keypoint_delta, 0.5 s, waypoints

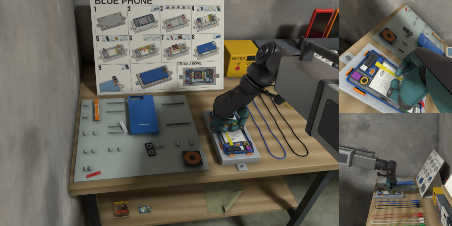R 194 563 589, 15 99 -1, -98 14 -15, 0, tips 18 36 104, 19 58 102, 7 36 86, -9 32 79, -18 32 70. Base. Camera 588, 4 65 76, 100 -6 0

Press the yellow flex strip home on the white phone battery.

R500506500506498500497500499t499498501i497509507m500500500r500500500l500500500
